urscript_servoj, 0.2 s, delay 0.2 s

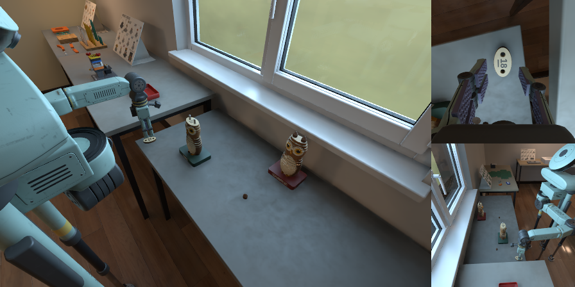R joints -100 95 91 106 86 87 16, 562 354 65, 0 0 -100, 38 92 0, 50. Torso joints 607. Base. Camera 186 -438 697, 55 51 -66, 68 -73 1
servoj([-1.7384, 1.6535, 1.5938, 1.8560, 1.4992, 1.5264, 0.2776])
rq_move(149)
set_torso([0.607])
set_base([0.000, 0.000, 0.0000])

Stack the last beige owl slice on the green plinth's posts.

servoj([-1.7293, 1.6026, 1.6676, 1.8526, 1.5664, 1.4719, 0.2720])
rq_move(194)
set_base([0.000, 0.000, -0.0001])
